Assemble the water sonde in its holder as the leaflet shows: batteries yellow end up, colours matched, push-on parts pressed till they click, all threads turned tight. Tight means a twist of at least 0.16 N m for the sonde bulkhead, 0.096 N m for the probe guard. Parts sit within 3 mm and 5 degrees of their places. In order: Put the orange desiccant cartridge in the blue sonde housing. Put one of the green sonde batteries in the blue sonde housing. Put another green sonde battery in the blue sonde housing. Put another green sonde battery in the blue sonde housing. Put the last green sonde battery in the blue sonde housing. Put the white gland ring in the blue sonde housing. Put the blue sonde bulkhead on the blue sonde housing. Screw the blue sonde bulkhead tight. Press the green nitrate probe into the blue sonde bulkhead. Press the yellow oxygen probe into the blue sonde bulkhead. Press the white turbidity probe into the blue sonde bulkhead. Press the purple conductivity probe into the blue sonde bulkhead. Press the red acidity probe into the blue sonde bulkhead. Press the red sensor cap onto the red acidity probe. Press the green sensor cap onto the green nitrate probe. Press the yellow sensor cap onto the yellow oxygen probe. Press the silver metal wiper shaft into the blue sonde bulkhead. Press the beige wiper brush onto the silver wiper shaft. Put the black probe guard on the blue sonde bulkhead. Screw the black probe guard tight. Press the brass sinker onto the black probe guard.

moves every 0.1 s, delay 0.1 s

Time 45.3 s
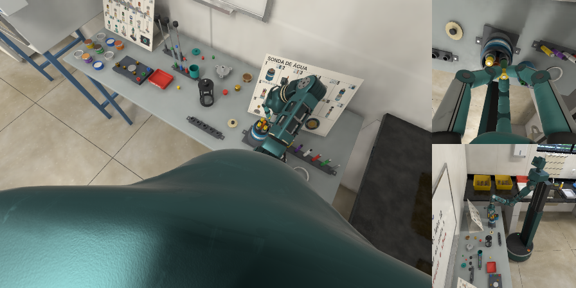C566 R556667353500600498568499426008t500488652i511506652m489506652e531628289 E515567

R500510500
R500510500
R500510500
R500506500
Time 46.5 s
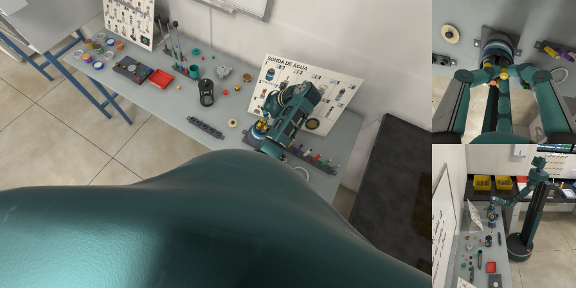C566 R556672353500600498565499424012t500486652i513507652m487507653e530629288 E515567

R500487500t500497499i502501499
Rt500498500m498501500
Ri502501500m498501500
Rt500499501
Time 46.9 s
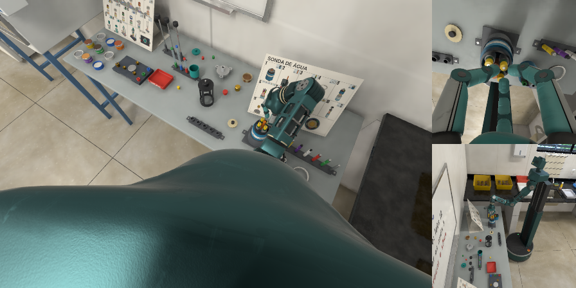C566 R556668353500600499565499424017t500483652i515508652m485509652e530628288 E515567

R502500499500501500500t500497501i504502501m497502500
R510502493500504500500t500491500i508505500m492504500
R519504486500508500500t500486500i512507500m488507500
R525506480500511500500t500483500i515509500m485509500
R529508477500513500500t500482500i516509500m484509500
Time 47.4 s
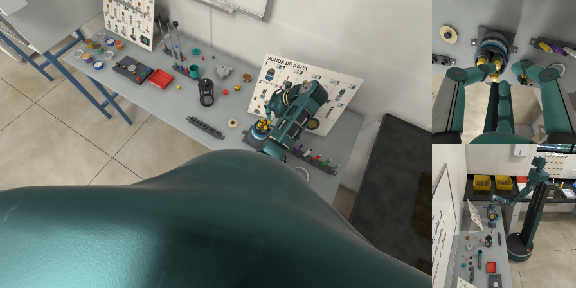C566 R560669350500600498560499420033t500474652i521512652m479512652e532629286 E515567

R529509476501513500500t500482500i517510500m483510500
R527510475501513500500t500482500i516509500m484509500
R525512474500513500500t500488500
R524513474500513500500
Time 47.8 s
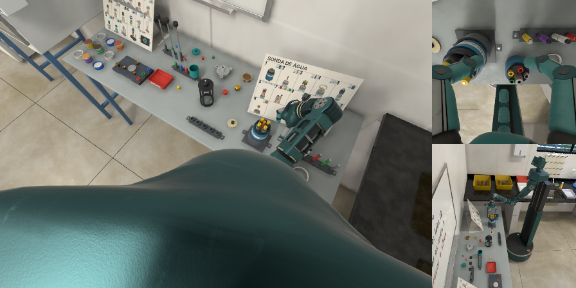C566 R572672340499600500544500410078t500452653i541523652m459523653e534631280 E515567

R524515473500513499500
R522517473500513499500
R520519473500513500500
R519521473500513500500
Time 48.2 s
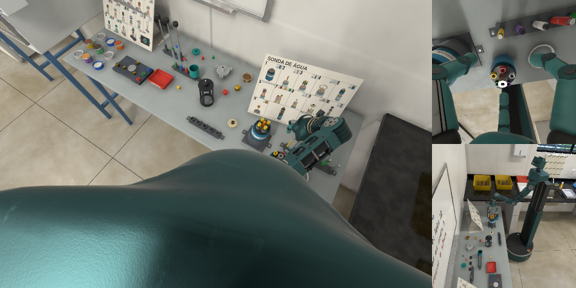C566 R582679328500600500525500403091t500446653i546527652m454527653e535633273 E515567

R517522474500513499500
R515524474500513499500
R514525475500513500500
R514526477499513500500
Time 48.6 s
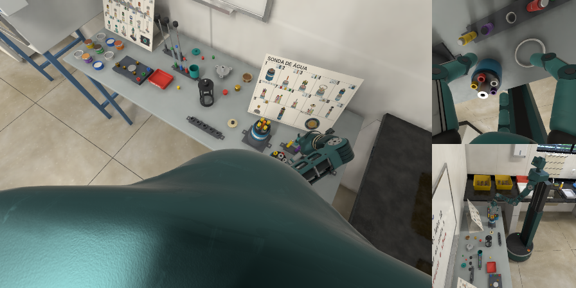C566 R590688317499600500506500400091t500446653i546527652m454527653e534636266 E515567

R513527478499513499500
R512527479500513499500
R511525482500512499500
R509521485500510500500
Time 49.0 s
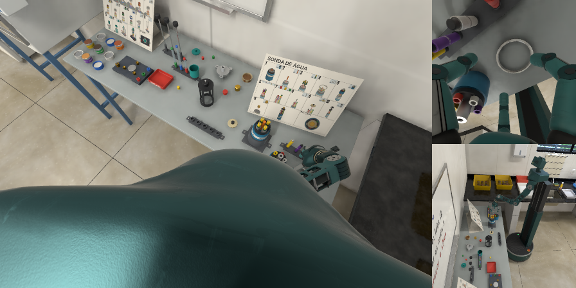C566 R595700307499600500487500401091t500446653i546527652m454527653e533637263 E515567

R505513491500506500500
hold
hold
hold
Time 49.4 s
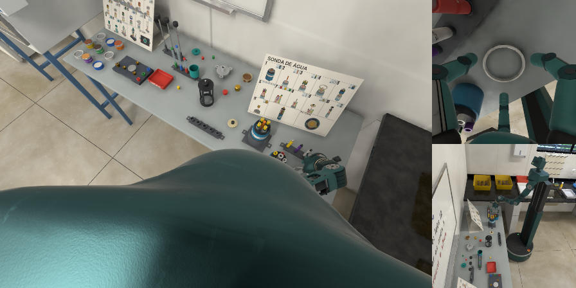C566 R598706303499600500477500403091t500446653i546527652m454527653e534637261 E515567

hold
R500508500500500499500
R500516500
R499518500
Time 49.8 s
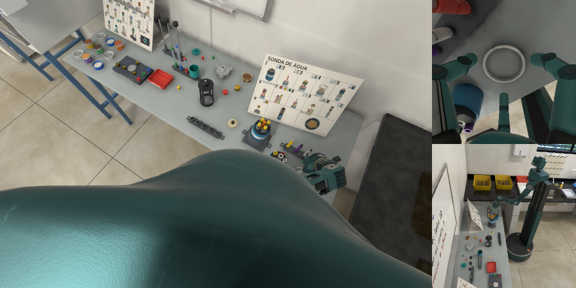C566 R598707303500600500477500403091t500446653i546527652m454527653e534637261 E515567

R500515500
R500509500
hold
hold
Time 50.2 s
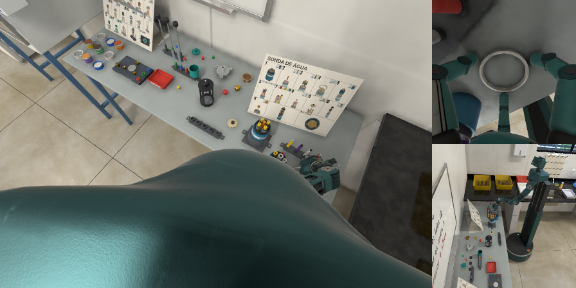C566 R598713303500600500477500403091t500446653i546527652m453527652e536636262 E515567

R499502500500501500500t500503500i497499500m502499500
R500502500500502500500t500505500i495497500m504497500
R499502500500503500500t500505500
R499502500500503499500t500505500
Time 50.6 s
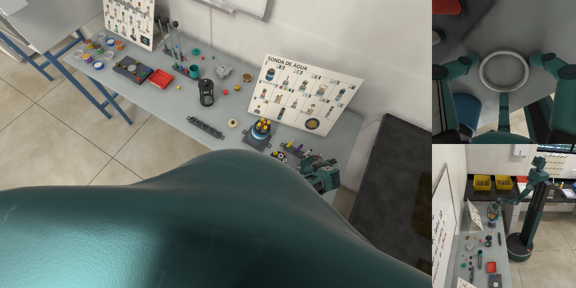C566 R598713304500600500476500403089t500448653i546526652m453527652e536636262 E515567

R499502500500503500500t500505500i496497500m504497500
R499502500500502500500t500505500i496498500m505497500
R499502501500503500500t500505500i496498500
R499502500500503500500t500501500i496498501m500500501
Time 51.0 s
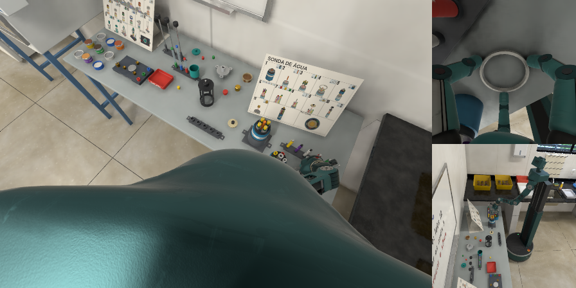C566 R598713303500600500472500404079t500453653i541524652m457525652e535636262 E515567

R499502499500503500500t500503499i496498500m504498500
R499502499500503500500t500504499i494497499m506496500
R499502500500503500500t500505499
R499500500500503500500
